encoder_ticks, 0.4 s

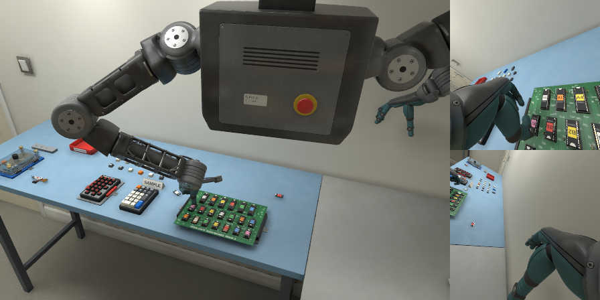R joints -5 127 -36 128 3 17 76, 352 -382 308, 1 0 -100, 64 77 0, 96, tips 15 -12 123, 21 106 124, 4 106 125, -13 107 122. L joints -43 56 -49 127 -48 -76 118, 114 274 55, 6 4 -100, -86 -50 -7, 12, tips 18 -28 106, 17 -67 108, 6 -43 74, -10 -40 66. Torso joints 577. Base. Camera -736 -37 803, 83 19 -52, 23 -97 1
1988,3498,1634,3506,2082,2245,2916,96,15,-12,123,21,106,124,4,106,125,-13,107,122,1561,2690,1492,3488,1497,1183,3392,12,18,-28,106,17,-67,108,6,-43,74,-10,-40,66,577,0,0,2048

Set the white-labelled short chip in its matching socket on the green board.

1988,3498,1634,3506,2082,2245,2916,96,15,-12,123,21,106,124,4,106,125,-13,107,122,1612,2955,1508,3447,1409,1542,3385,12,18,-28,106,17,-67,108,6,-43,74,-10,-40,66,577,0,0,2048
